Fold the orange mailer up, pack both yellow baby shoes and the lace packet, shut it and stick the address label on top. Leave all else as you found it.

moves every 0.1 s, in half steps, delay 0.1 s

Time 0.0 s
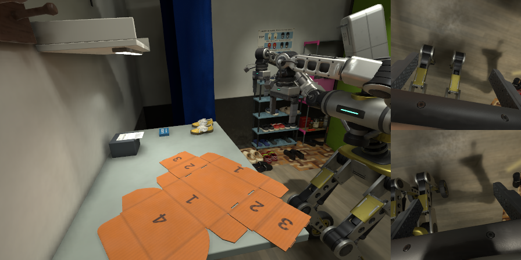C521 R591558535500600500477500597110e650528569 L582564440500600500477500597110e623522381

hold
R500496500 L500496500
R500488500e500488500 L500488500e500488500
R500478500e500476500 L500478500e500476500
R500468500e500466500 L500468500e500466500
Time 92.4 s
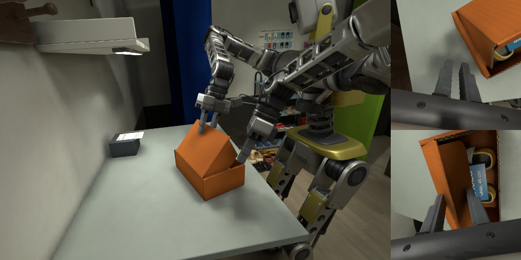C521 R504564410466592483582538542033e522484484 L526569371457590493529522593012e580482323

R514526509486498525500e504494495 L486484481485566473496e517518480
R512520506490498517500 L486484481484568472500e503548470
R508514504494500512500 L489486481487568472494e492556476
L491488484491554477500e488542487
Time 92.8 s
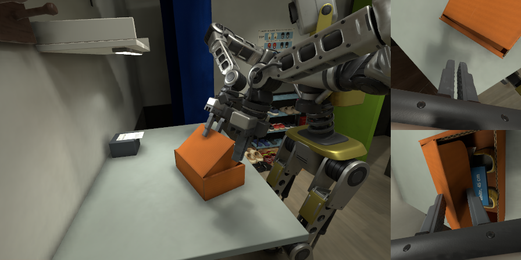C521 R507569411452584475574555538033e523481484 L522566367474597501573519565000e584485319

L495492489492536486500e488528494
R500502500 L498496497495518494500
hold
L498500501500500500500
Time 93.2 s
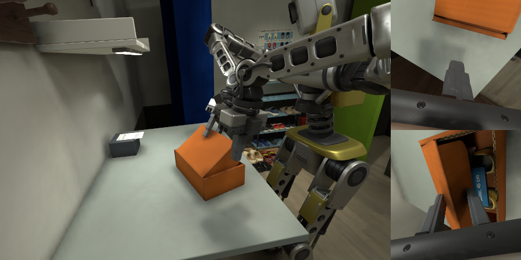C521 R507569412450583474574556538033e523482484 L521564365484599502588514546000e582491317

hold
R500504500500500500500
R501514502496500508500
R505524504494500512500
R512532506
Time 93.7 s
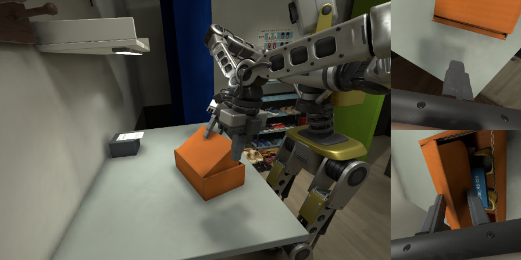C521 R507571412447580473571560537033e522483483 L521564365484599502588514546000e582491318

R517536510506500491511
R522530513520500466500e486530518
R526522515530500443528e481540529
R525522514533500434500e484542512 L500500500
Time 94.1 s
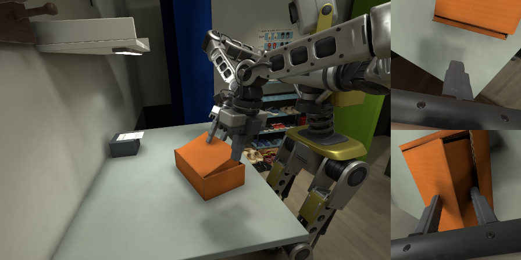C521 R512577414459589480579546541059e520488483 L521564365484599502588514546000e582491318

R520524510531500440507
R514530505520498460500
R508532501509498478500
R504526502504500492500
